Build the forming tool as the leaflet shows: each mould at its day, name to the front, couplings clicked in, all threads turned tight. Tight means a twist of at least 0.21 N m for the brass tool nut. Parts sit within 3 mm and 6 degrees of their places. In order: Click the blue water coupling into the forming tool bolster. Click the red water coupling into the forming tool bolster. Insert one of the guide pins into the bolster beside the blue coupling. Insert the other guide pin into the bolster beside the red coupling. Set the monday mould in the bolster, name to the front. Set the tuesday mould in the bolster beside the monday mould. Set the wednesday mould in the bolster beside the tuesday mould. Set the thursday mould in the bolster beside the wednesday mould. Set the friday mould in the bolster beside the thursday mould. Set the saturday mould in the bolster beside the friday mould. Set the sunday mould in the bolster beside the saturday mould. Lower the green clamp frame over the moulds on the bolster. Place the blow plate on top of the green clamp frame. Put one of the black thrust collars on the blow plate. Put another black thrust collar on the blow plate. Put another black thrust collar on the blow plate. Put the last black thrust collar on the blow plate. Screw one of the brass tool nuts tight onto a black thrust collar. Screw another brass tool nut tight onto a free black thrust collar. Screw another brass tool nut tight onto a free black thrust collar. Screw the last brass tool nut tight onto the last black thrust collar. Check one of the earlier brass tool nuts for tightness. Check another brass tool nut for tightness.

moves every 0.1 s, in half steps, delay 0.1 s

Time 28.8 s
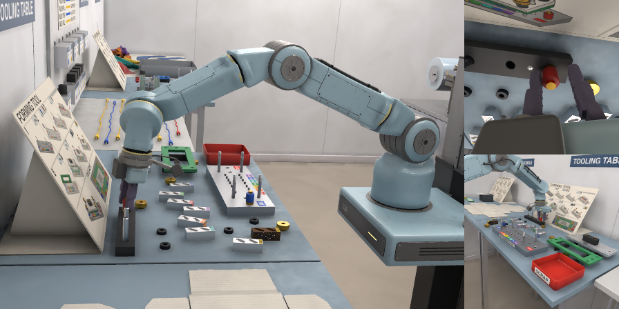C516 R452612524487599493452500588031e530534554

hold
hold
hold
R500500500
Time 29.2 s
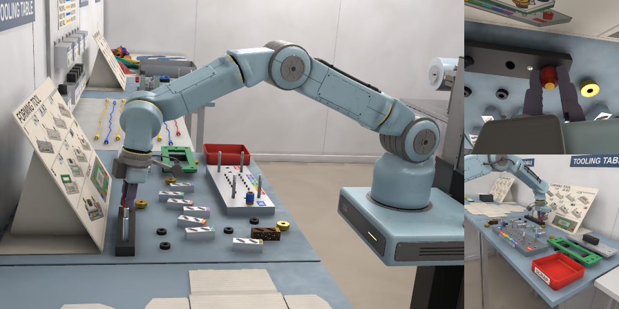C516 R452612524487599493452500588018e530534554

hold
R500488500
R502470501
R506448509
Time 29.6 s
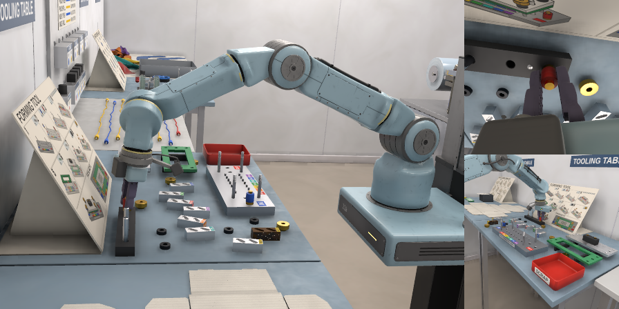C516 R452611524487599493452500588017e530534554

R512432521
R527434545
R544444570
R555460586
